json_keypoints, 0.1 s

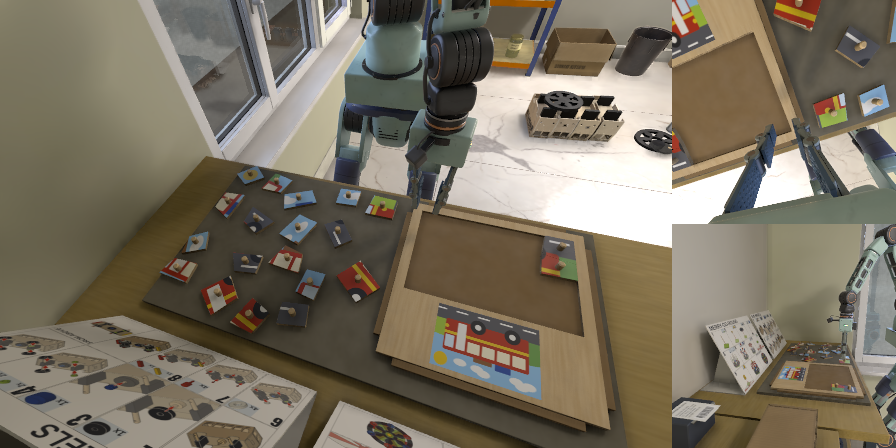R 368 155 91, 1 1 -100, -11 -99 -1, 31. Base. Camera 825 151 576, -57 -25 -78, -32 94 -7
{"arm": {"points": [366.5, 154.1, 210.6, 370.6, 180.2, 90.9, 365.0, 129.8, 90.4]}, "base": [0.0, 0.0, 0.000]}

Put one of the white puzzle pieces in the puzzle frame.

{"arm": {"points": [358.3, 101.8, 210.7, 365.4, 126.1, 90.6, 351.5, 77.3, 90.7]}}
